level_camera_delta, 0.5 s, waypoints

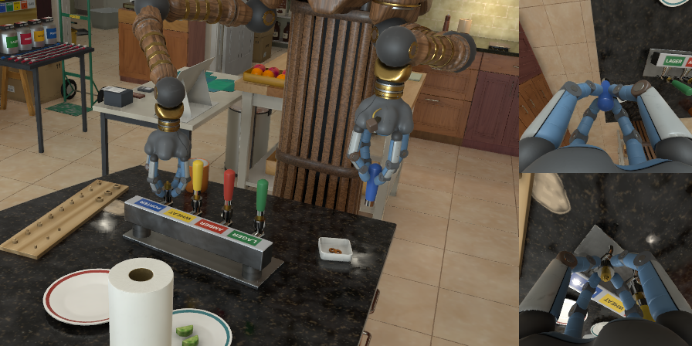R -205 726 1519, -1 100 0, 84 0 -54, 33, tips 0 -25 179, 27 -1 178, 0 27 179, -25 0 179. L 296 500 1196, 0 100 0, -94 0 -34, 22, tips 0 21 178, 20 0 179, 0 -21 178, -21 0 178. Base. Camera 860, 3 40 92, 100 -8 0

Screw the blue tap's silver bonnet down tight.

R500500499501396500505t500497500i502500501m500502500r496500500 L500500500500500500485t499489494i485500492m500517491r518500490 B500500500
